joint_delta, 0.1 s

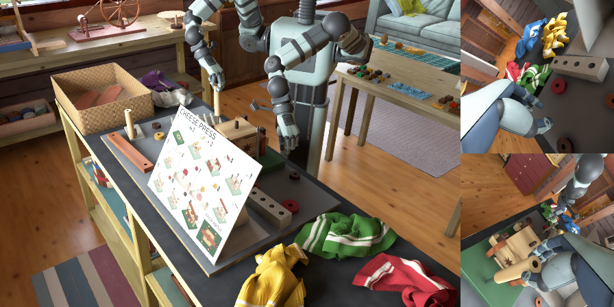R joints 155 -1 -41 123 -66 -29 -63, 392 -230 1063, -3 3 -100, 44 90 1, 18, tips 12 23 104, 20 54 106, 5 53 105, -8 36 47. L joints 124 -6 43 83 68 -10 35, 568 98 974, 0 0 -100, -72 -70 0, 10, tips 13 -23 104, 13 -56 106, 5 -37 63, -8 -34 56. Torso joints 736. Base. Camera 1566 372 1633, -76 -35 -55, -42 91 0

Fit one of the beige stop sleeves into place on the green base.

R445513509517519553444485t502511497i498490497m500497499r500499500 L500500500501500500501501t500500500i500500500m500500500r500501499
